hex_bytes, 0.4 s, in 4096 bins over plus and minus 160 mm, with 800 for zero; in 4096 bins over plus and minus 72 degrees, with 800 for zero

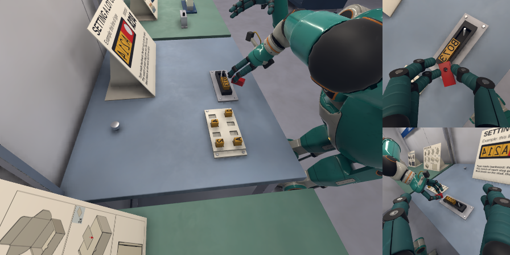R 221 264 779, -55 23 -80, -77 23 60, 126, tips 0 -75 146, 12 74 147, -12 74 147. L 169 407 580, -46 85 25, 73 21 64, 21, tips 0 17 146, 12 -27 146, -12 -16 146. Base. Camera 495, 0 77 64, 100 0 0

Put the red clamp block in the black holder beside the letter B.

80080080080080080000080080080080080080080080080097E8918AC71D86D991F52800800800800800800800800800800800800
